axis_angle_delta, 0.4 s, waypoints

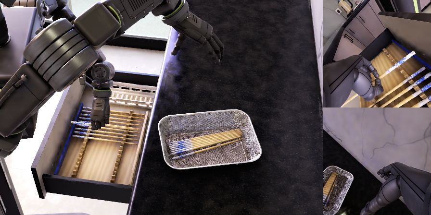R 508 -33 659, -1 0 -100, 98 -17 -1, 81, tips 13 -10 103, 18 89 104, 3 90 105, -11 90 102, -24 88 86. L 228 257 103, 1 4 -100, 18 98 5, 0, tips 14 -32 90, 16 -46 92, 6 -38 53, -9 -35 48, -18 -35 43. Base. Camera 371 -892 1362, 5 70 -71, 100 -6 1

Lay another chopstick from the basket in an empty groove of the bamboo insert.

right position: 0.0 0.0 0.0
left position: -0.8 0.5 -4.6; rotation: 0.21 -0.19 -0.96 1.4; gripper: 0.1; thumb: 0.1 -0.5 -0.2; index: 0.1 0.4 -0.2; middle: 0.0 0.0 0.0; ring: 0.0 0.0 0.0; little: 0.0 0.0 0.0
base: 0.0 0.0 0.0
